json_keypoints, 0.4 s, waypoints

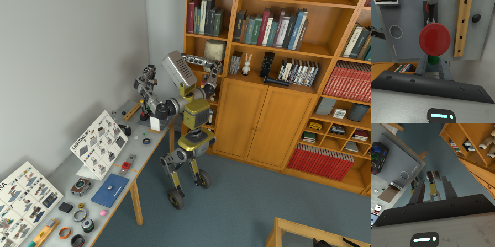R 360 -230 312, 0 0 -100, -11 -99 0, 42. L 513 22 221, -4 17 -98, 97 26 0, 27. Base. Camera -973 930 1227, 58 -53 -62, -65 -76 3
{"right": {"points": [360.3, -230.7, 431.6, 363.4, -199.2, 311.8, 356.8, -261.1, 311.5]}, "left": {"points": [517.7, 1.7, 339.4, 535.4, 28.2, 221.3, 489.7, 15.8, 221.1]}, "base": [0.0, 0.0, 0.000]}

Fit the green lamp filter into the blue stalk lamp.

{"right": {"points": [360.6, -231.0, 430.9, 363.7, -199.4, 311.1, 357.1, -261.3, 310.8]}, "left": {"points": [517.6, 1.7, 326.8, 530.6, 26.8, 208.7, 494.3, 17.0, 208.6]}, "base": [0.3, 0.0, 0.000]}
